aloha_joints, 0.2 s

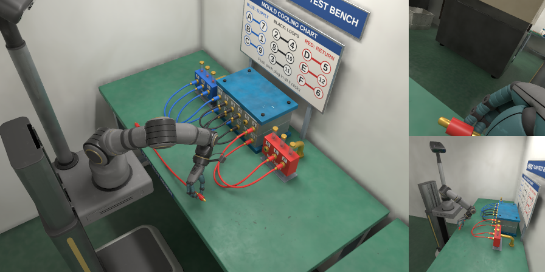R joints 58 54 48 112 115 -91 28, 310 -199 59, -3 -39 -92, -99 -14 9, 11, tips 13 28 104, 20 53 106, 6 51 105. Torso joints 594. Base. Camera -94 -874 1190, 37 59 -72, 84 -54 0
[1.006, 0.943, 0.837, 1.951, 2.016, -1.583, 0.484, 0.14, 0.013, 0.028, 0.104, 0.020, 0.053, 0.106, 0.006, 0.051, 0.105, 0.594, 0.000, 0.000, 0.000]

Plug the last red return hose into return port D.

[0.977, 0.892, 0.889, 1.944, 1.954, -1.580, 0.365, 0.00, 0.014, 0.039, 0.100, 0.019, 0.046, 0.104, 0.005, 0.047, 0.103, 0.593, 0.000, 0.000, 0.000]
